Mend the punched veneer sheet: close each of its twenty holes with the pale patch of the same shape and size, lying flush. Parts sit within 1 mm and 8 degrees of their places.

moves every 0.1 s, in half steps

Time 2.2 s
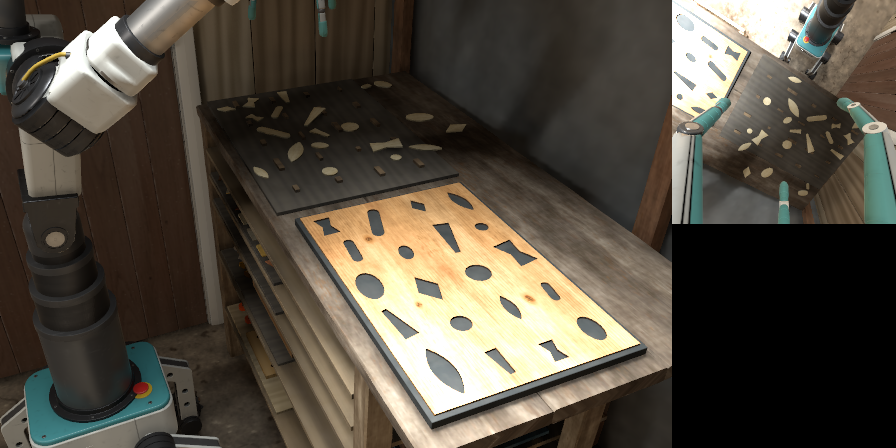C534 R486596576500600500457500590175t500404700i583548700m417548700e477539487

R497498500
hold
hold
R496498502
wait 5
R497498503
R504498511t500506500i495497500m505497500
R507498519t500512500i490494500m510494500
R507498519t500512500i490494500m510494500
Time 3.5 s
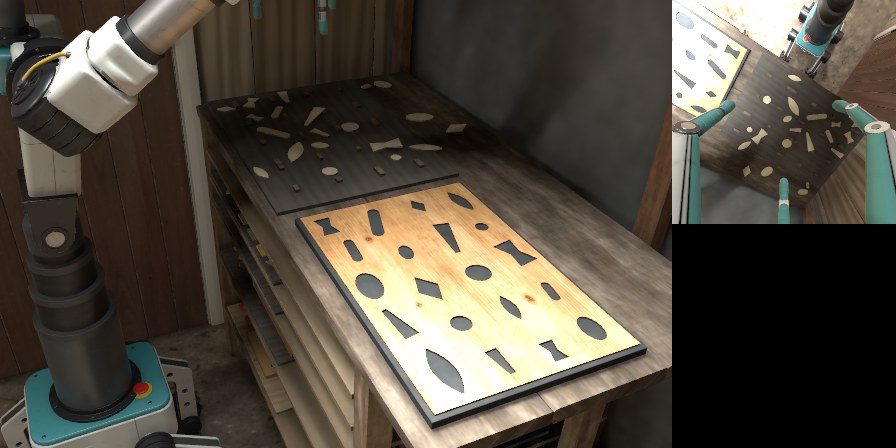C534 R487595578500600500457500590160t500414700i575543700m425543700e477539488

Rt500511500i491495500m509495500
Rt500511500i490495500m510495500
Rt500511500i491495500m509495500
Rt500511500i491495500m509495500
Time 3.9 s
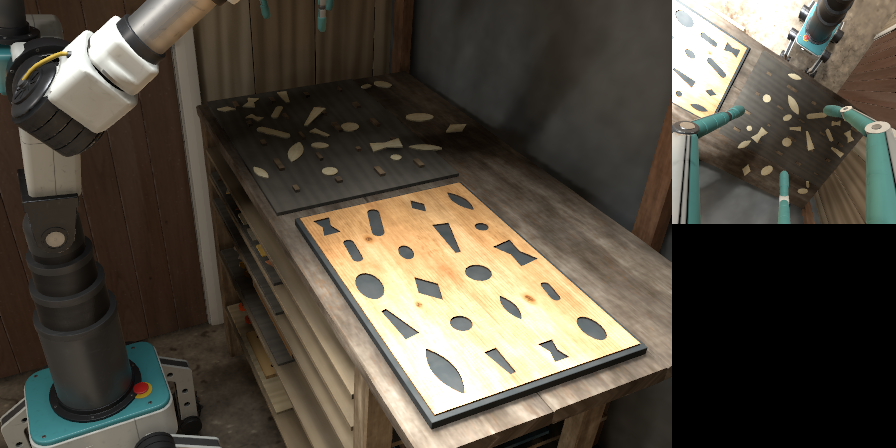C534 R487595579500600500457500590132t500428700i563537700m437537700e477540490

Rt500511500i491494500m509494500
Rt500511500i491494500m509494500
Rt500511500i490494500m510494500
R493496502t500511500i490495500m510495500
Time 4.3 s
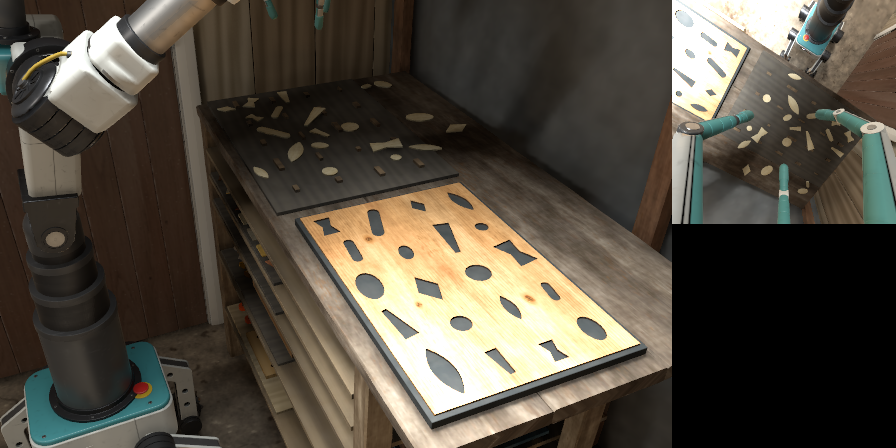C534 R487595579500600500457500590103t500443700i551529700m449529700e477540490

Rt500511500i490495500m510495500
Rt500512500i490494500m510494500
Rt500512491i490494497m510494497
Rt500512480i490494487m510494487
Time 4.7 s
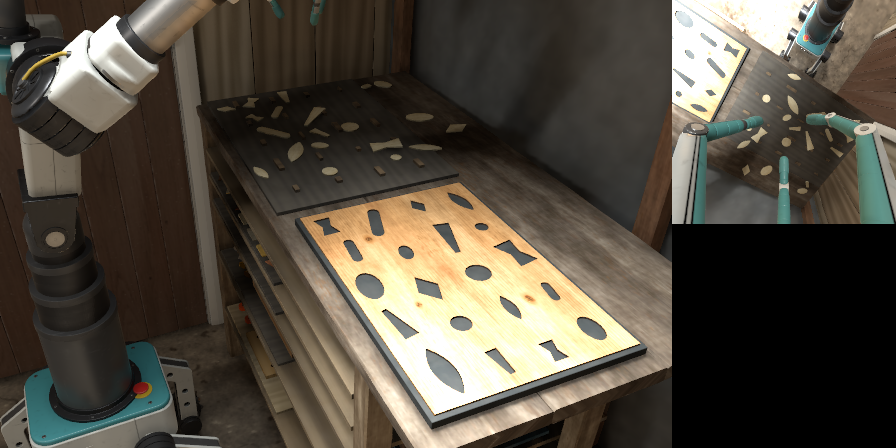C534 R487595579500600500457500590071t500460694i537521698m463521698e477540490

Rt500512470i490494477m510494477
Rt500511479i490494473m510494473
R497490500t500504490i492496482m508496482e517520502
R494474500t500503498i498499492m502499492e535538509
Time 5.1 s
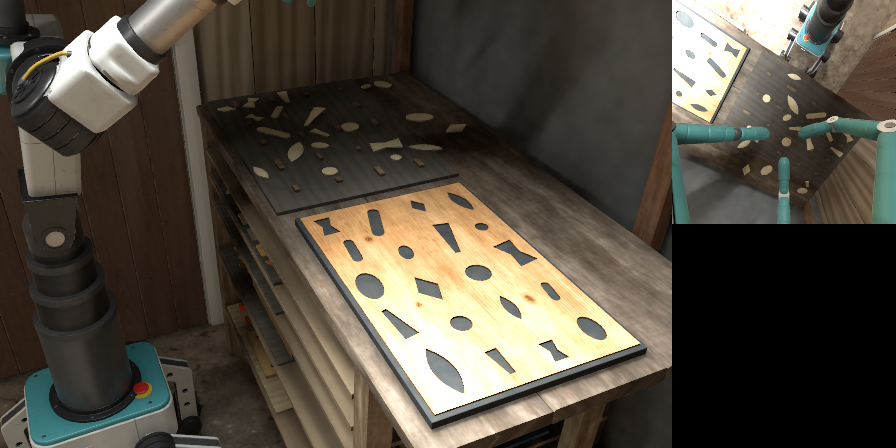C534 R487594579500600500457500590043t500472668i524514668m476514668e478540490

R494454500501500498500i502501501m498501501e544548517
R494438500i499499499m501499499e539544526
R496440499i498499499m502499499e526528525
R497448500e516514524
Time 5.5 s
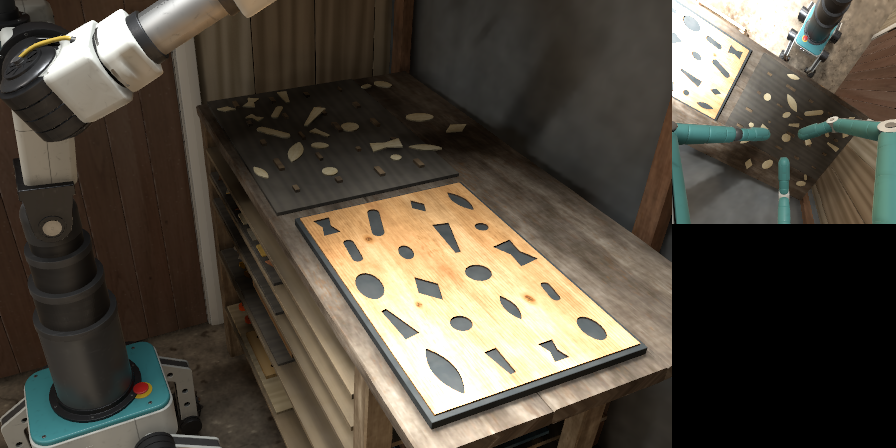C534 R487585579500600501457499590041t500473668i523513668m477513668e484547493

R499456502e510504522
R497456503e506498521
R497458503e503490515
R499464502e499480510
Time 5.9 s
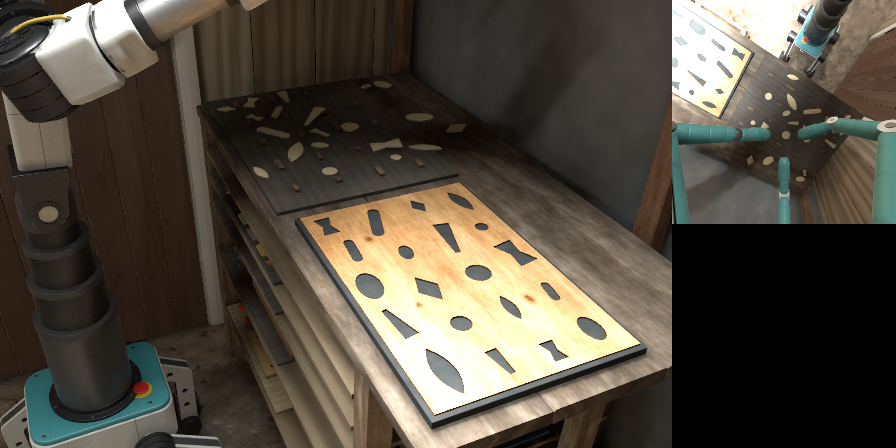C534 R487578579500600501457499590041t500473668i523513668m477513668e485546496

R499476502497500500500e499478502
hold
hold
R499500502500500500500
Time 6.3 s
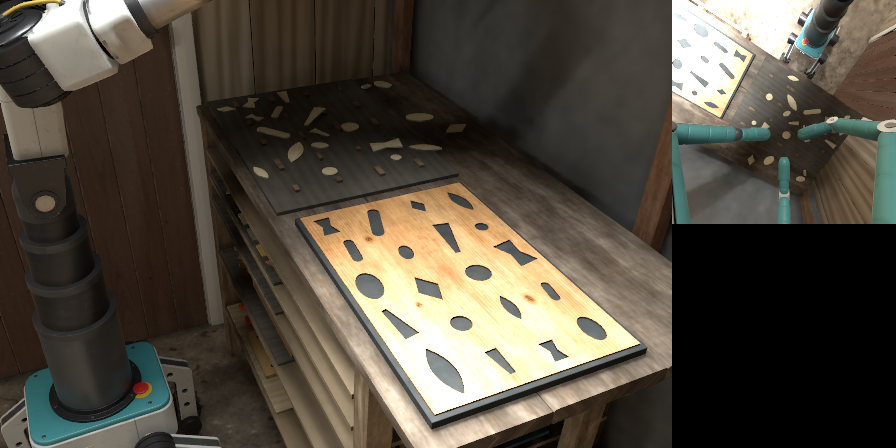C534 R487576579500600500457500590041t500473668i523513668m477513668e485543497

hold
hold
hold
R496486502t500498500i502501500m498501500
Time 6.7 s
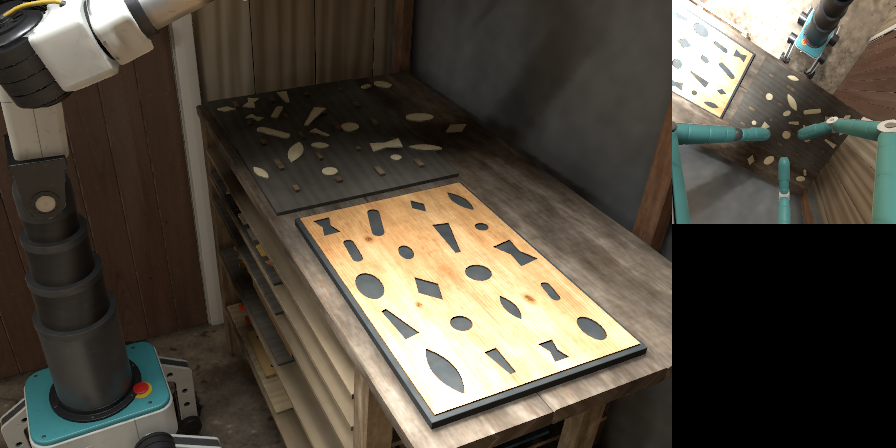C534 R487576579500600500457500590041t500473668i523513668m477513668e485543497

R493480505e492480501
R484494515500498500500e489476504
R475524529498496499500e488476505
R461564548498494499500e484472513
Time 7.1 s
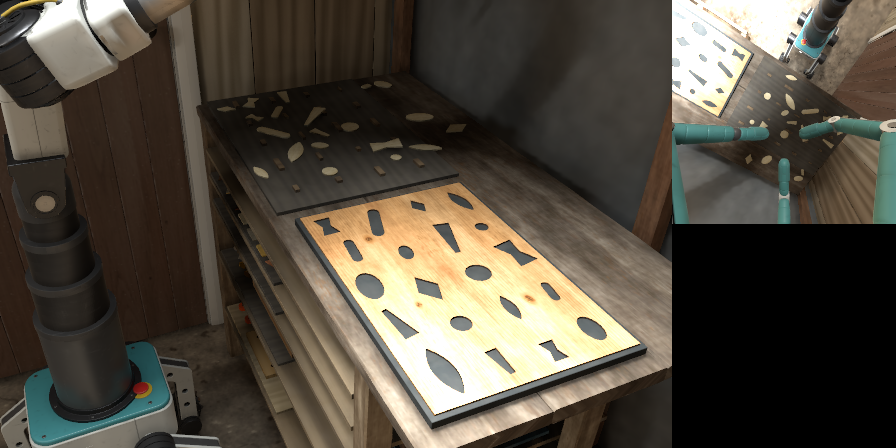C534 R485577582500600499456501590045t500471668i525514668m475514668e483540498

R454594563498494499500e482474521
R448612569498494499500e490498533
R448622566498494499500e500528545
R454628563498494499500e509552548
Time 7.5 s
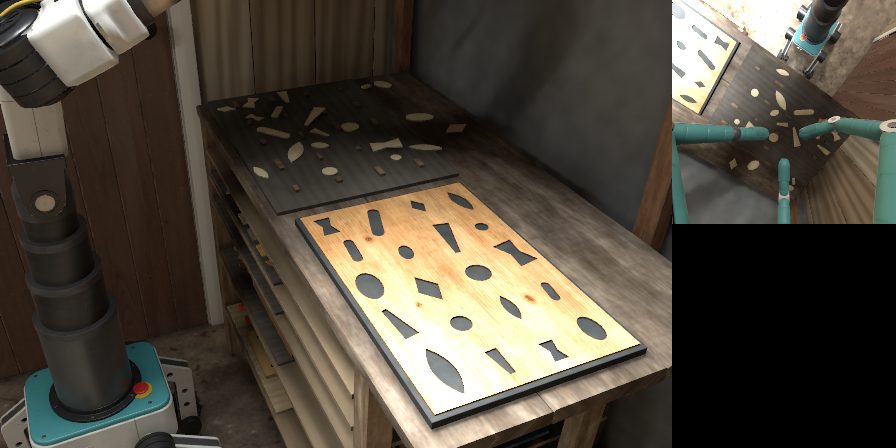C534 R477596593501600498453502588045t500471668i525514668m475514668e480538503

R457632558500494500500e511560549
R460632553501494498500e509560548
R464634545501494498500e509562542
R466638539e512580542
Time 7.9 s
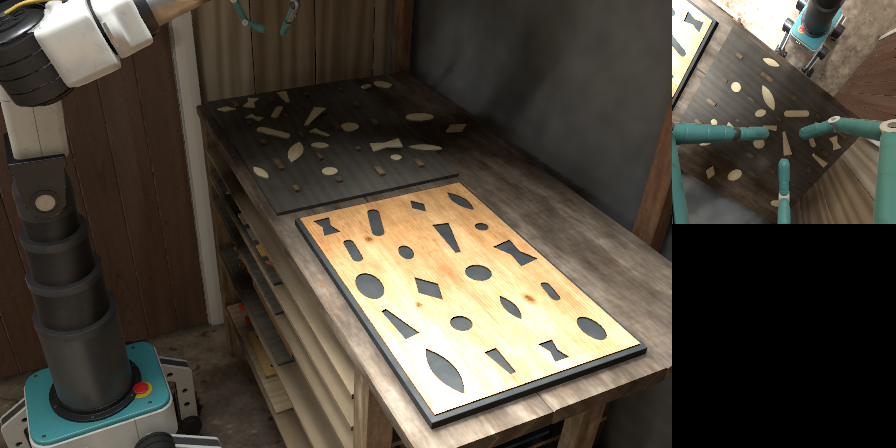C534 R471619602502600497450503586045t500471668i525514668m475514668e482548512

R470642535500496500500
R474644530
R481644526
R483644520501498498500
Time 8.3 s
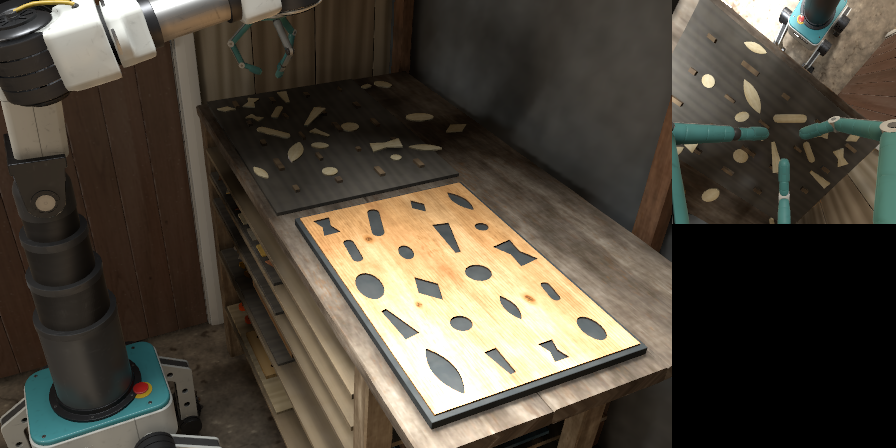C534 R467644607501600497448504586045t500471668i525514668m475514668e483562519

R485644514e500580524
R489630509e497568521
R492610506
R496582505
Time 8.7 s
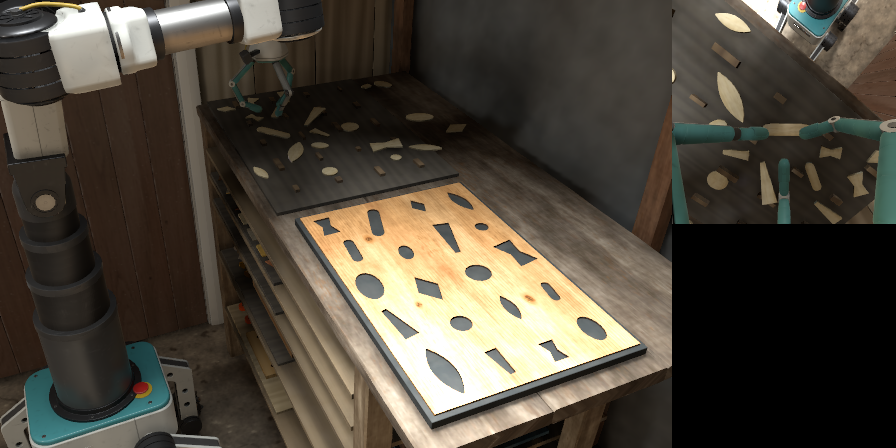C534 R466666609502600497448504585045t500471668i525514668m475514668e483575522

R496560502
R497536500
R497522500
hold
